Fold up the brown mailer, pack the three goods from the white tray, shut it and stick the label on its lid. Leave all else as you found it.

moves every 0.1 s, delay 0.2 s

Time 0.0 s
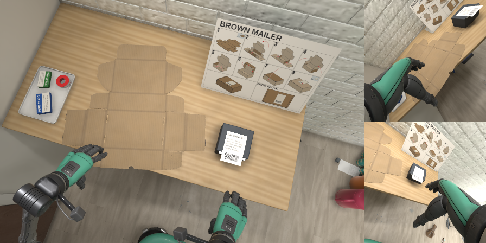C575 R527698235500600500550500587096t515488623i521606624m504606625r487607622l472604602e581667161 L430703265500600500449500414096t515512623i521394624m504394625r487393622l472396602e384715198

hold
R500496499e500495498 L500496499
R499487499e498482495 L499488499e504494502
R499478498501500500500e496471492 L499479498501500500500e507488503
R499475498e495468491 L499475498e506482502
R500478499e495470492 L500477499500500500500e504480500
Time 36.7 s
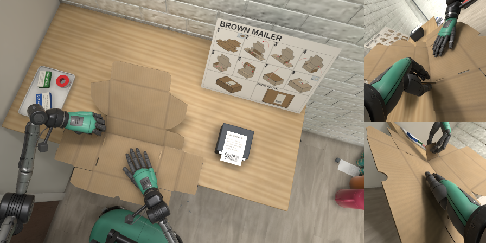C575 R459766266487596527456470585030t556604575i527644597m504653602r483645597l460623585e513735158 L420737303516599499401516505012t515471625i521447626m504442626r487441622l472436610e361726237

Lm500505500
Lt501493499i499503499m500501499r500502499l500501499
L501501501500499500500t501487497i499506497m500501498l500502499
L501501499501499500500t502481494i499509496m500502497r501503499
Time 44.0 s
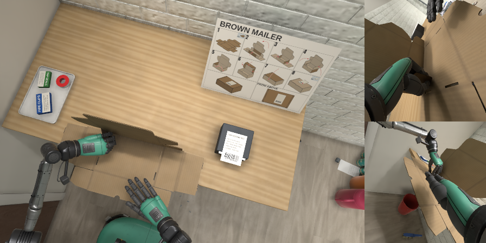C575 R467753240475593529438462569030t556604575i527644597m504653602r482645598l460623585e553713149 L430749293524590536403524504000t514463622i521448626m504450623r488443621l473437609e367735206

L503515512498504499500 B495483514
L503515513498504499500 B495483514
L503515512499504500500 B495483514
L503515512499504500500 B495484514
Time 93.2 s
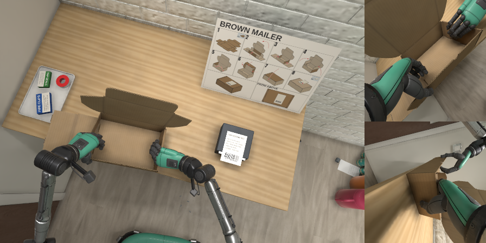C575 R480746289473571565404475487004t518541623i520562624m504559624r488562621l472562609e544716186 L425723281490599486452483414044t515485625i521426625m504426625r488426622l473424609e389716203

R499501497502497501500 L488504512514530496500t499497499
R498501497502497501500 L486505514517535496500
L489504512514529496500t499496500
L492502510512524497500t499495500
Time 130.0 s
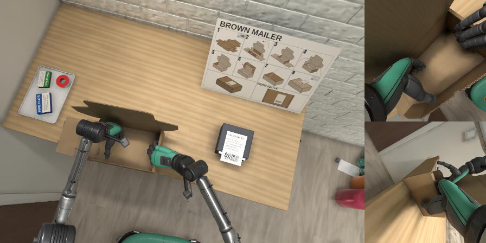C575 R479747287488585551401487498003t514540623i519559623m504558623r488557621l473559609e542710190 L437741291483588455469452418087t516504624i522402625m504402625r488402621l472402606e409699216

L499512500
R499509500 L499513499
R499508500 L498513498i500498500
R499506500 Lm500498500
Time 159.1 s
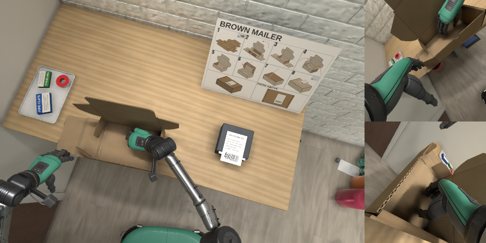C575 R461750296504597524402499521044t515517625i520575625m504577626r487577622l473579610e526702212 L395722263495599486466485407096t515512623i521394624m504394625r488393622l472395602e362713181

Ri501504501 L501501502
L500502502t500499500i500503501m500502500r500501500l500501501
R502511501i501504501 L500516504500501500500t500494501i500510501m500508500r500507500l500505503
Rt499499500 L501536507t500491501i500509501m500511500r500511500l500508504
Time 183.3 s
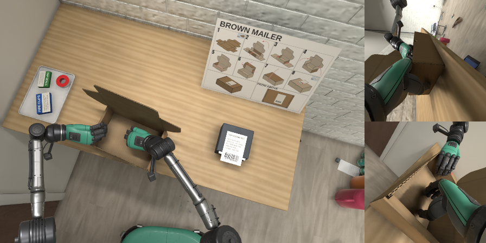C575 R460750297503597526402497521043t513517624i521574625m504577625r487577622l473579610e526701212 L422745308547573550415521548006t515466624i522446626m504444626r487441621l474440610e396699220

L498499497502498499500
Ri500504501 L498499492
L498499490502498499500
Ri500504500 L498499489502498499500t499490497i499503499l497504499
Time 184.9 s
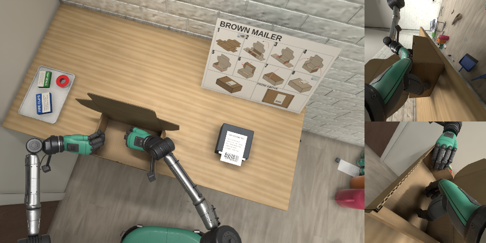C575 R460750297503597525402498521045t517517624i521578625m504577625r487577622l473579610e526701212 L420745299542573553412519544006t514468625i521447626m504446625r487441621l472443610e386715205

Ri500500501 L500509505494502502500
L500510505494502502500
Rt503492502i501499501 L500512506493503502500
Ri501499500 L500513506493503502500t504490498l501503499
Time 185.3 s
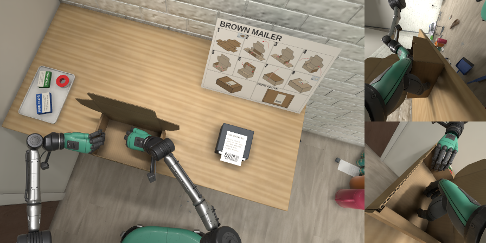C575 R460750296503597525402498521045t516517624i520578626m504577625r487577622l473579610e526701212 L420746299542578547413519546006t512466624i521446626m504446625r487441621l472443610e388710211

L500513505494502501500
Rt503491501
Lt504491498i499507498l501502500
hold
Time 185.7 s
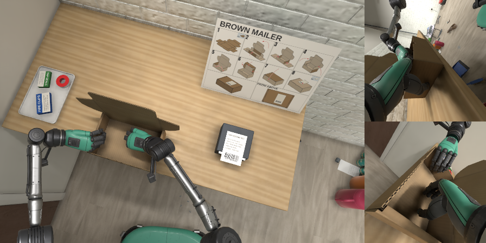C575 R460750296503597525402498521044t514518625i521577626m504577625r487577622l473579610e526701212 L420746300540581542413519546006t511466624i521445626m504446625r487441621l472444609e391706214

Rt503490500i501499499
Lt505482494i499511496m500505498l501503499
L500511503497501499500t506473489i499516493m501507496r501502500
Rt503490500 Lt507472488i499517492
Lm501507496
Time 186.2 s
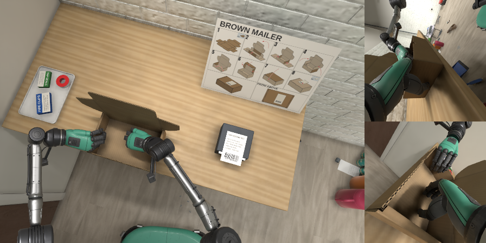C575 R460750296503597525402498521044t514518624i521577625m504577625r487577622l473579610e526701212 L420746300540582541413519546004t511465624i520446626m504446625r487442621l472444610e391706215

Rt503489501 Lr500502500
Ri500500501 Lm500507497
hold
Lr500502499
hold
L500513503
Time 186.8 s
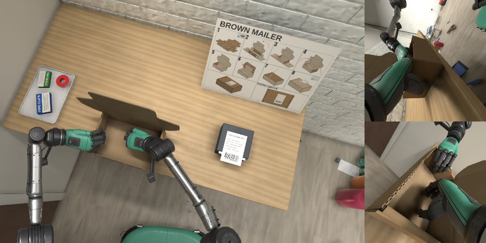C575 R460750296503597525402497521044t514517624i521576625m504577625r487577622l473579610e526701212 L420747300540582541413519546004t511465624i517446625m504446625r488445621l471444610e391706215

Rt504489500i500501500 L500515503
L500517503
Ri500501500 L500518503
L500519502
hold
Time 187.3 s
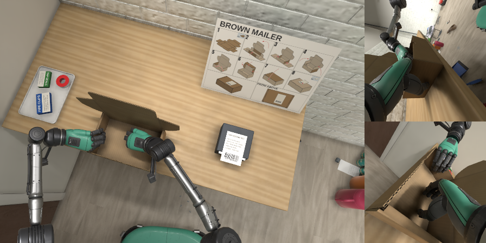C575 R460750296503597525402497521045t514516624i521577625m504577625r487577622l473579610e526701212 L420747300540582541413519546004t511465623i517446625m504446625r488445621l471444610e392705215

hold
Rt504491501 Lt507476491i503515494r500501500
Lt506481494i503512496m500505498r500500501
Rt505492501 Lt506485495i501510496m500504498
Lt505487497i498509497m500503499
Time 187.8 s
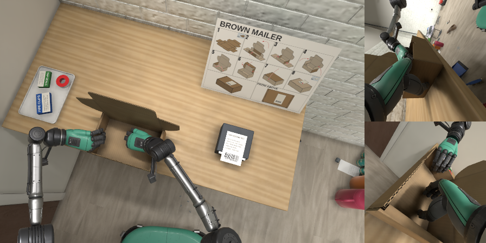C575 R460750296503597525402497521046t514516624i521577625m504577625r487577622l473579610e526701212 L420747300540582541413519546004t511465623i521446626m504446625r488445621l471444610e392705215

Rt505493501 Lt505489497i499508497r500501500
Lt505491498i500507498m500502499
Lt505491498i500506498l501502499
Rt505493501i500500501 Lt505492498
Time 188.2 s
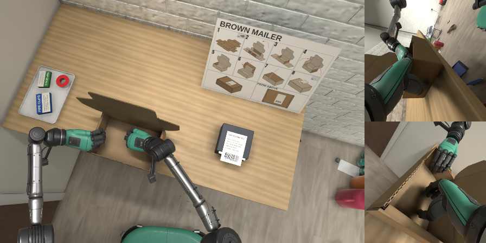C575 R460750296503597525402497521046t514516624i521577625m504577625r487577622l473579610e526701212 L420747300540582541413519546005t511466624i521446626m504446625r488445622l471444610e392705215

Lt505492499
Lt505493499
Rt505494501 Li500505498l501501500
hold
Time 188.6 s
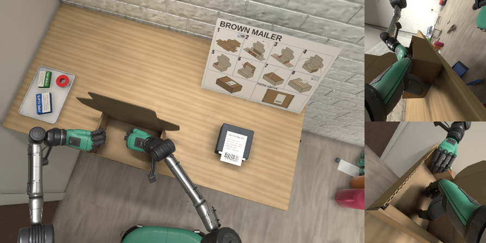C575 R460750296503597525402497521046t514516624i521577626m504577625r487577622l473579610e526701212 L420747300540582541413519546006t511467624i521446626m504446625r488445622l471444609e392705216

Ri501500500 Lt503494499i500504499m500501500
Lt501498500i500501500l500501500
Ri500500499 Lt500501500i499500500m500499500r500499500l500500499
Rt505494500 Lt500501500i500499500r500498500l500498500
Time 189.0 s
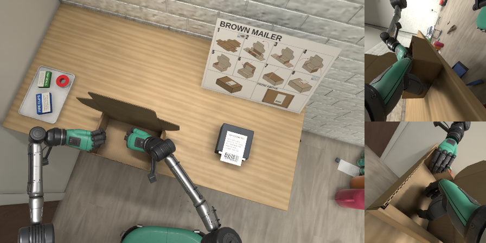C575 R460750296503597525402497521046t515516625i521577626m504577625r487577622l473579610e526701212 L420747300540582540414520546007t512468624i521446626m504446625r488445622l472444610e392705216

Lt500502500i500498500m500498500r500497500
Lt500502500i500497500m500497500r500497500l500497500
Lt501505499i500493499m500493500r500493500l500493500
Rt505495501 Lt502509499i500483499m500488500r500490500l500488500
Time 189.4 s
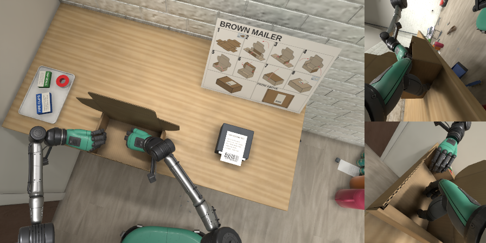C575 R460750296503597525402498521046t515516624i521577625m504577625r487577622l473579610e526701212 L420748300540583539414520546012t511470625i521443626m504444625r488442622l472442610e392704216

Lt503513500i499479498m500485500r500490500l501483500
Lt502508500i499481497m500488500r500489500
Lt502503500i499488498r500492500
Rt504496501i500499501 Lt501499500i500499500
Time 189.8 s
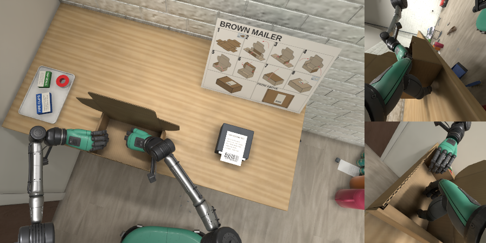C575 R460750296503597525402498521046t515516624i521577625m504577625r487577622l473579610e526701212 L420748300540583538414520546042t514482624i520422624m504428625r488430622l472425610e393704216

Li501506502
L500514503i501507502
L500512503
L499509503
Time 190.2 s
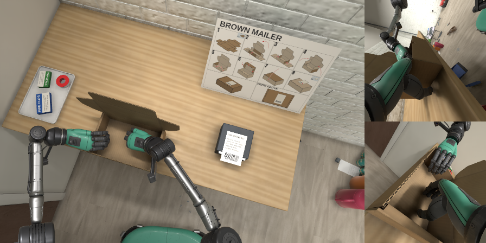C575 R460750296503597525402497521045t515516625i521576626m504577625r487577622l473579610e526701212 L420748300540583538414520546041t515481624i521423625m504426625r488425622l472423609e393704216

L499506502i500501500
Rt504497500i500501500 L500503502
Rt504498500 L500500502
L500497501
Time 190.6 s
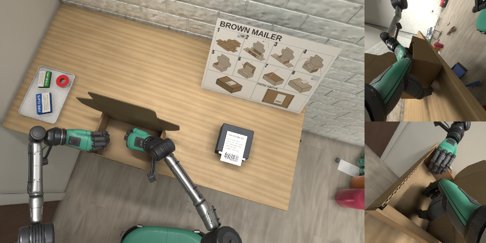C575 R460750296503597525402497521046t515515624i521576626m504577625r487577622l473579610e526701212 L420747300540583539414520546040t515481624i521425625m504426625r488425622l472423609e392705215

L499495501
Rt503499501 L500496501
Rt503500501i499502500
hold
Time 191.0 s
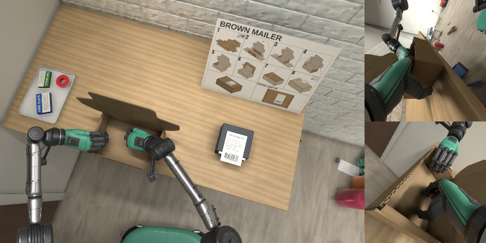C575 R460750297503597525402498521046t516515624i521576625m504577625r487577622l473579610e526701212 L420745299541582539414520547040t515481624i521425625m504426625r488425622l472423609e390706214

Rt503500501
hold
Rt502500501i500501500
L500503503
hold
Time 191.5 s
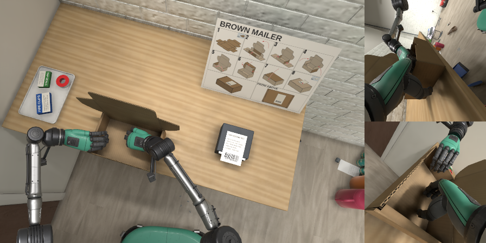C575 R460750297504597525402499521046t516516625i520577625m504577625r487577622l473579610e526701212 L420745299541582539414520547040t515481624i521425625m504426625r488425622l472423609e390706214

Rt502500500i501501500 L501503503
Ri501500500
hold
hold
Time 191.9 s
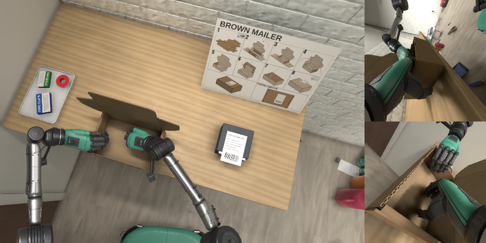C575 R460750297504597525402499521046t516516624i521577625m504577625r487577622l473579610e526701212 L420745300541582539414521547040t515481624i521425625m504426625r488425622l472423609e391706214

R502503499t501501501 L499490500
R502491496 L498478498500499501500
R500480493500501501500 L499469497500496503500e483504488
R500472491501503501500t499500500 L500465496500492505500
R502472486501508500500 L501463496500488508500
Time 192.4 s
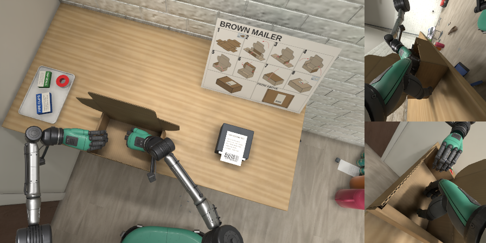C575 R461748296504597524402498522045t517517625i521577625m504577625r487577622l473579610e530701212 L420740299539583540413519546040t515481624i521425625m504426625r488425622l472423609e387708212

R504474483501514499500t498500499 L502465498500486509500
R506476481502519498500 L502479500500490505500
R507476481502521497500e521494499 L501493501
R507477481502522497500e515492500
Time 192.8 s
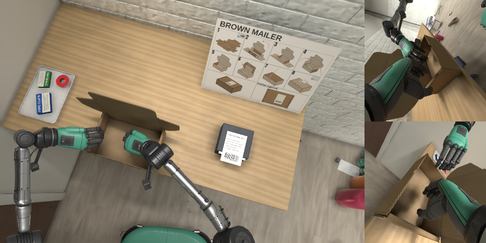C575 R462736290508596525407499536045t515517625i521577625m504577625r487577622l473579610e539701212 L420725298522586545405509530040t515481624i521425625m504426625r488425622l472423609e381708208

R507478482502521498500 L499500500500500500500
R504485488501514499500
hold
hold
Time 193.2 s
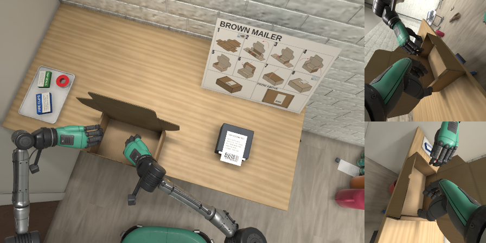C575 R465727283519595525422499562045t515517624i521577625m504577625r487577622l473579610e544698211 L420725298522586546405509528040t515481624i521425625m504426625r488425622l472423609e381708208

R500501501
hold
hold
R500499499 L500499499
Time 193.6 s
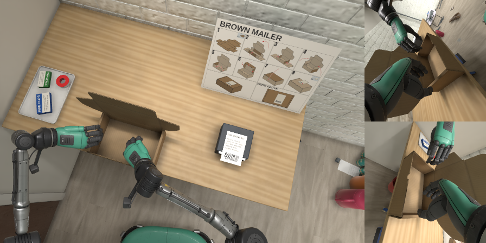C575 R465726282520595524423500564045t515517624i521577625m504577625r487577622l473579610e544698212 L420725298522586546405509528040t515481624i521425625m504426625r488425622l472423609e381708208

R500499498 L500498498
R500499498
hold
L500500499
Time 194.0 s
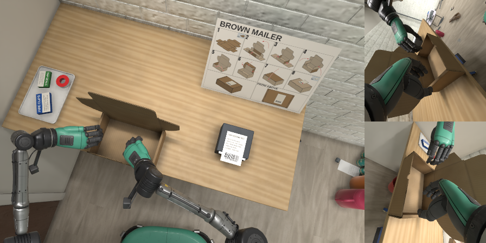C575 R465726282520595524423500564045t515517624i521577625m504577625r487577622l473579610e544698212 L420724298522586546405509528040t515481624i521425625m504426625r488425622l472423609e381708207

hold
R500500499t500501500i500499500m500499500r500499500l500501500 Lm500501500r500501500
R500500491501505504500t500505500i500495500m500495500r500495500l500497500 L498498493497491500500t500496500i500504500m500504500r500505500l500504500
R501500479502512510500 L495496483492478501500
R501499471502517514500t500504500i500495500m500495500r500495500 L493495476489471499500t500496500i500504500m500504500r500505500l500504500
R501498468502518516500t500504500i500496500m500495500r500495500l500497500 L492495474488470496500t500496500i500504500m500504500r500505500l500505500
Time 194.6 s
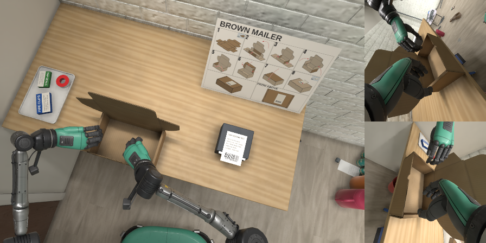C575 R465726279517596524426497567039t515520624i521574625m504574625r487574622l473578610e547701210 L419724296517588544402510519036t515479624i521428625m504428625r488428622l472425609e377710203

R501499469503517516500i500496500m500495500r500495500l500497500 L491498475487472492500i500504500m500504500r500505500
R501500470503517515500t500504500i500496500m500495500r500495500l500497500 L490500476486473488500t500496500i500504500m500504500r500505500l500505500
R500503472502517514500t500504500i500496500m500495500r500495500l500497500e507520485 L490502476485474485500t500496500i500504500m500504500r500505500l500505500
R497506474503517513500t500504500i500496500m500495500r500495500l500497500e502519486 L491503475486474485500t500496500i500504500m500504500r500505500l500506500
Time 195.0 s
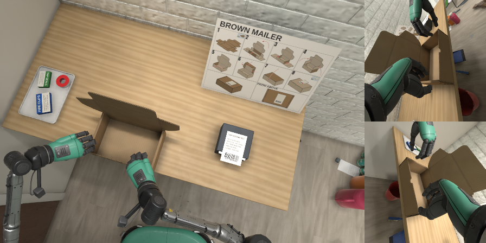C575 R465726266501597526448478583029t515524624i521569625m504568625r487568622l473574610e553711202 L415723285507594532405516475027t515475624i521433625m504433625r488434622l472431609e369714190

R493515479504516510500t500504500i500496500m500495500r500495500l500496500 L498510475490476486500t500496500i500504500m500504500r500505500l500506500
R487523486505515506500t500504500i500495500m500495500r500495500l500496500 L507520475496479487500t500496500i500504500m500504500r500505500l500506500
R483531491506514502500t500504500i500495500m500495500r500495500l500495500 L517532476501481490500t500496500i500504500m500504500r500505500l500506500
R481533494506513501500t500504500i500495500m500495500r500494500l500495500 L524539478505483492500t500496500i500504500m500505500r500505500l501506500
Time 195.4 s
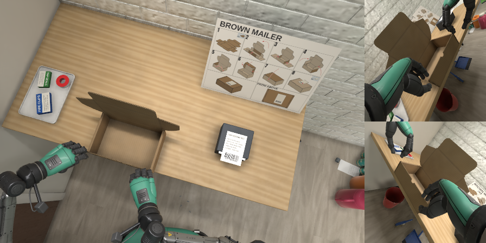C575 R463730257492594532474467591019t515529624i521564625m504561625r487562622l473570610e551719197 L413726274518596521425527440017t515470624i521438625m504438625r488441622l472438610e365720174

R485530498505510501500t500504500i500495500m500495500r500494500l500495500 L524536484507487494500t500496500i500504500m500505500r500505500l501506500
R491524504504507501500t500504500i500495500m500495500r500494500l500494500 L520529494505491496500t500496500i500505500m500505500r500504500
R498518512502504500500t500505500i500495500m500495500r500495500l500494500e494501500 L515521506503495498500t500496500i500505500m500505500r500503500
R503513519t500505500i500495500m500496500l500494500 L509515517t500495500i500505500m500505500
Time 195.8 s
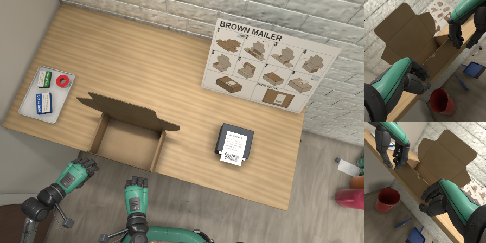C575 R456743256496591541490459591008t515534624i521558625m504555626r487555622l473563610e542726194 L422740267524592532444540427007t515465624i521443625m504444625r488447622l473446610e372730157

R507507526t500505500i500495500l500494500 L507509525t500495500i500505500
R509504530t500505500l500495499 L508504529t500495500
R509501532t500502499 L509501531t500493497i500505498m500502499
R509500532t501514495i499491497m500496498l500498500e502491508 L509500532t502479491i499513495m501506497
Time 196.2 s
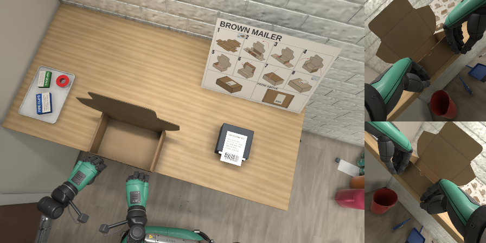C575 R458748264498591541493459591000t515539625i522552626m504550626r487551622l473555610e542724195 L426746275524591534447542426000t515460625i521448626m504449625r488449622l473447610e376732165

R508499526t503528487i498484493m500492496e502492508 L507500526500499500500t502478490
R506498517t503528487i498484493e503494505 L503499517t501488496i498508497m500502499
R504495502t502516493i498489495m500497498 L498495503t500499500i498503499m499500501
R504491489t502504498i500495498m501500500 L492490492t500500499i499502499
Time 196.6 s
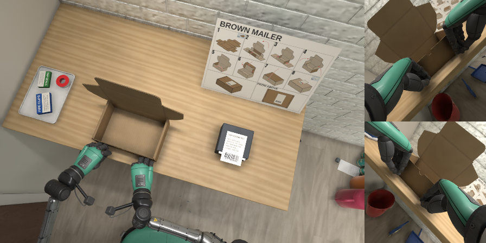C575 R461748276497591541493459591000t514545623i521551626m504548625r487550622l473553609e542721198 L430746286524591534447541426000t515455623i523449626m505451624r488449622l473447610e380732176

R511489481t501498500i502498499m500501500 L484483488498498501500t500499499
R523487480498500500500 L477475492495494502500m500500499
R536487482496500500500 L471466499492491504500t501497499m501500499e489488511
R547488484494501499500 L467461505489488506500
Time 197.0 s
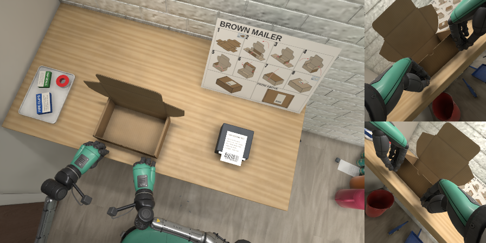C575 R465744272497591542493458591000t514543623i521552626m504550625r487550622l473553609e549721196 L425741284522592533449539424000t514458623i521449626m504451625r488449622l473447610e376730174

R552488485493502499500m501500500e543488485 L465459508488487506500
R553488485493501499500e544484482 L464459508488486506500t500497499
R553487484493501499500i500497499m501499500e544483479 L474470505492490505500
R553487484493501499500m500499500e542481476 L489487502
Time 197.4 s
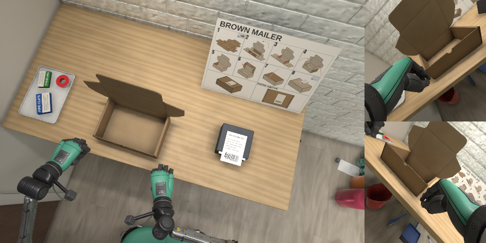C575 R484739265498594534494466594000t514542623i521552626m504550625r487550622l473553609e566717189 L410726286510597521461523411000t515458623i522448626m504450625r488449622l473447610e371721184

R553488484493501500500e540477474 L499498500499499501500
R553488485493501500500
R553488484493501499500 L500500500
R553487484493502499500
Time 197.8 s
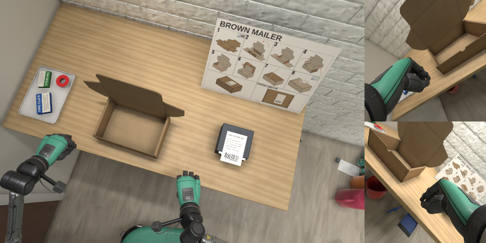C575 R506734258498597526495474597000t514542623i522552626m504549625r487550622l473553609e584708178 L405720286505599516466517407000t515458623i522448626m504450625r488449622l473447610e370719187

R552487484493502499500
R552488485493501499500
R552488485493501499500
R553488485493501500500t500502499
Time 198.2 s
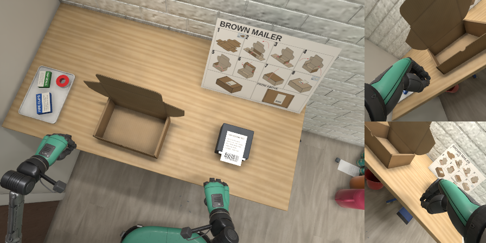C575 R528728250500599516497484599000t514542623i522552626m504549625r487550622l473553609e597694162 L405720286505599516466517408000t515458623i522448626m504450625r488449622l473447610e370719187

R553488485494501500500
R553487485494501500500
R552487484493502500500
R551488485493502499500e496463469
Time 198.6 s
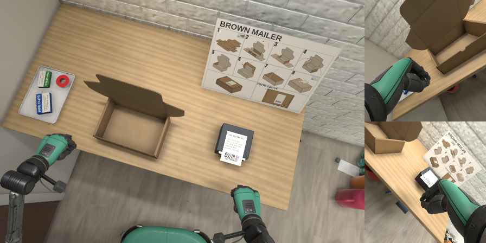C575 R550723244500600508498492600000t514542623i522552626m504549625r487550622l473553609e602673144 L405720286505599516466517408000t515458623i522448626m504450625r488449622l473447610e370719187

R537491490e496479478
R517496496498500500500
R503499499
Rt501502500
